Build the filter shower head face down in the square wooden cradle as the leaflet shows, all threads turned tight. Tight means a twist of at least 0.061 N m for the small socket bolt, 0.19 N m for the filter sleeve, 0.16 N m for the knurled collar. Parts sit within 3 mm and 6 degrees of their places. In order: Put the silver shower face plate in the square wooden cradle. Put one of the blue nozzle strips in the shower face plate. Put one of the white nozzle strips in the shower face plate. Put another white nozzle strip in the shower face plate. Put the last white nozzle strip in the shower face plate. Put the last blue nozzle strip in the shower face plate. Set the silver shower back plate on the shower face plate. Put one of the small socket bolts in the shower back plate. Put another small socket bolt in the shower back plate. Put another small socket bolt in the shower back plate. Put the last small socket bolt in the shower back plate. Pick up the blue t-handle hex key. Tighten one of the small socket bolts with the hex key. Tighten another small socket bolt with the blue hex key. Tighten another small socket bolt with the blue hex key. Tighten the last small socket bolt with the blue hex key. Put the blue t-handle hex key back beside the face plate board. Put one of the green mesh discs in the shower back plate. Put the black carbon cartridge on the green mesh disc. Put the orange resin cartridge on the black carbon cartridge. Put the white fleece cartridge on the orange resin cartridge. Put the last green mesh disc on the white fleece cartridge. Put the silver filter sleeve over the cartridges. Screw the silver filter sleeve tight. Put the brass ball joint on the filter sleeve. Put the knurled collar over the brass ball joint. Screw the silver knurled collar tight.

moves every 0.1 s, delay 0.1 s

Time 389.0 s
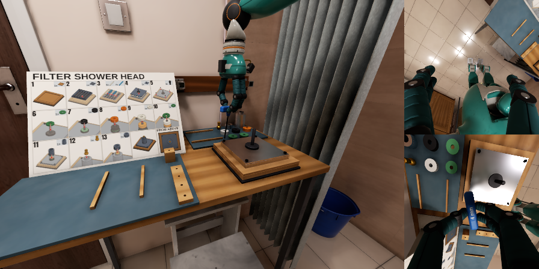C522 R521528365500600500557500418010t500486645i512513646m488515646e583445328 L426470225505600506558492581126t500575645i512426647m488426647e406435153 E448522

hold
hold
hold
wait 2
R499501500e501503501
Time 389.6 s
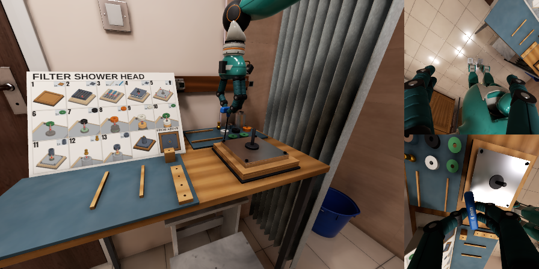C522 R521528365500600500558500419010t500486645i512513646m488515646e582445328 L426469225505600506558492581126t500575645i512426647m488426647e406435153 E448522

R499503500
R500504500
R500502500
R501502500
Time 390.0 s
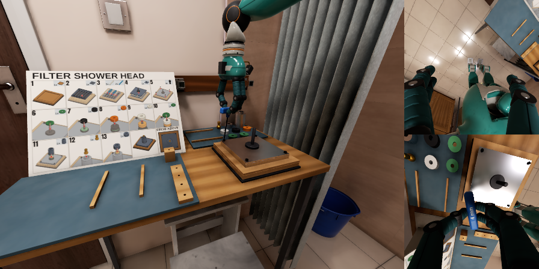C522 R521529365500600500558500419010t500486645i512513646m488515646e582445329 L426469225504600506558492581126t500575645i512426647m488426647e406435153 E448522

hold
Rt500519491i500487495
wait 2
R500500499500523500500
R499500498499547500500
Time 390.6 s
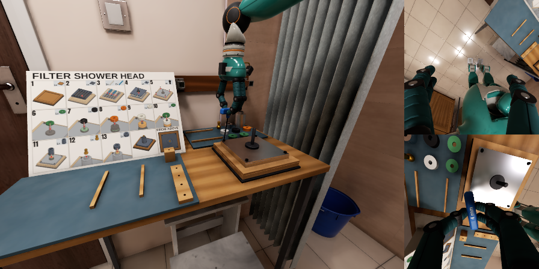C522 R521529365500600500558500419010t500486645i512513646m488515646e582445329 L426469225505600506558492581126t500575645i512426647m488426647e406435153 E448522

R499500497499556500500
R499500497499557499500
R498500498499557499500
R498500499499557500500
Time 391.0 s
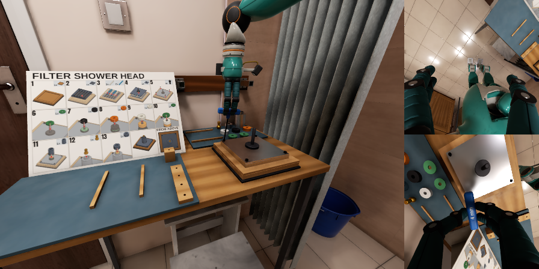C522 R521529364500600501487501401010t500486645i512513646m488515646e582445329 L426469225505600506558492581126t500575645i512426647m488426647e406435153 E448522

R498500499499557500500
R498500499498558500500
R498500500498558500500
R497500500499557500500e497498500
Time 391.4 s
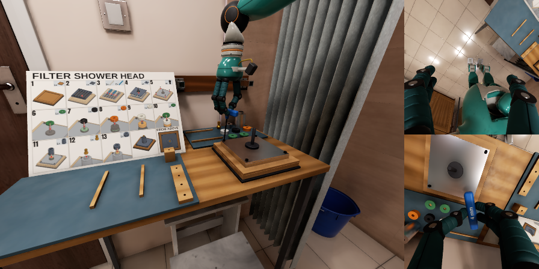C522 R520529363500600500417500444010t500486645i512513646m488515646e580443328 L426469225504600506558492581126t500575645i512426647m488426647e406435153 E448522

R497500501499557499500
R498500501499557499500
R498500502499557500500
R498500502499557500500
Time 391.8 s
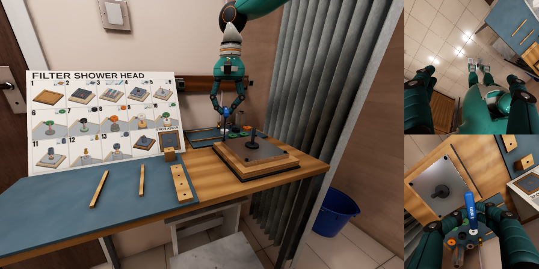C522 R519529363500600500403500525010t500486645i512513646m488515646e578441328 L426469225505600506558492581126t500575645i512426647m488426647e405435153 E448522

R499500502499557500500e496497500
R500500502499557499500
R501500502499557500500
R500501502499557500500
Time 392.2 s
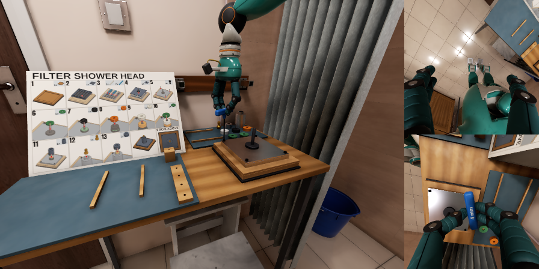C522 R518529364500600500455500589010t500486645i512513646m488515646e576439328 L426469225504600506558492581126t500575645i512426647m488426647e406435153 E448522

R501501502499557500500
R502500502498557500500
R502500502498557500500
R502501502499557499500
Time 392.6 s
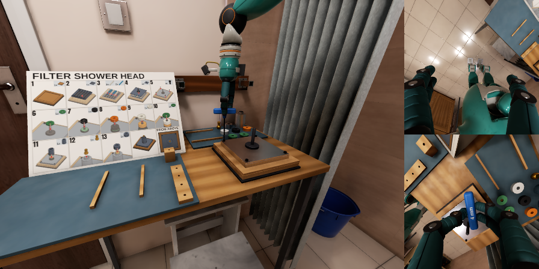C522 R519529365499600500537500593010t500486645i512513646m488515646e574437327 L426469225505600506558492581126t500575645i512426647m488426647e406435153 E448522

R502501501499558499500
R502500499499558499500
R502501499499557500500e485485493
R502501499499550500500
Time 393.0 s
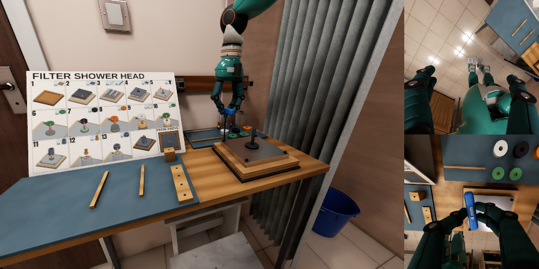C522 R520529366500600500594500534010t500486645i512513646m488515646e570432325 L426469225505600506558492581126t500575645i512426647m488426647e406435153 E448522

R501500500499519500500e503501500
R500500500500487500500
R500497501500482500500
R499494500500488500500
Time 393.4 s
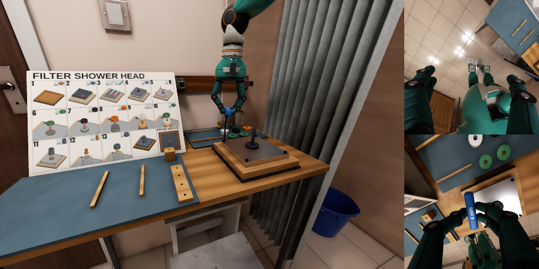C522 R520529366500600500600500503010t500486645i512513646m488515646e569431325 L426469225505600506558492581126t500575645i512426647m488426647e406435153 E448522

R498495500501474500500
R498498500501454500500
R498500500501444501500
R498500500501442501500
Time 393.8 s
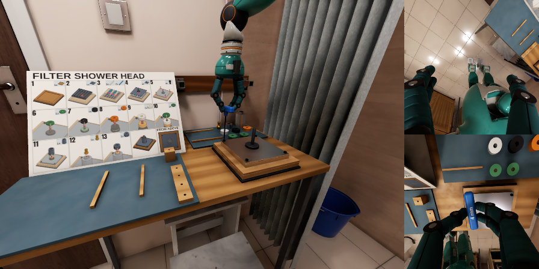C522 R520527366500600500590500543010t500486645i512513646m488515646e572433326 L426469225505600506558492581126t500575645i512426647m488426647e406435153 E448522

R498499499501441501500
R498499499501441500500
R498500498501442500500
R499500498501441501500
